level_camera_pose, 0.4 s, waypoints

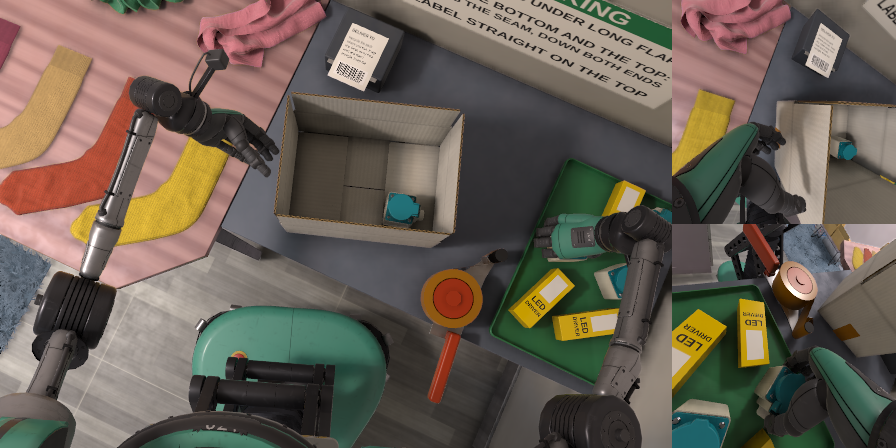R 429 1147 94, 31 95 5, -95 31 -4, 68, tips 15 6 125, 21 90 126, 4 88 125, -12 88 121, -27 86 109. L -125 1024 233, 68 38 -63, -1 -85 -53, 80, tips 15 1 125, 21 -94 125, 4 -94 125, -13 -95 122, -27 -96 107. Base. Camera 1199, -1 99 12, 100 1 0
R607787273531595505405531496068t500500500i500500500m500500500r500500500l500500500 L469756308568538437499415447080t500500500i500500500m500500500r500500500l500500500 B500500500

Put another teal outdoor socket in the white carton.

R607787273530595505405530496066t500499500i500496500m500498500r500492500l500491500 Lm500499500
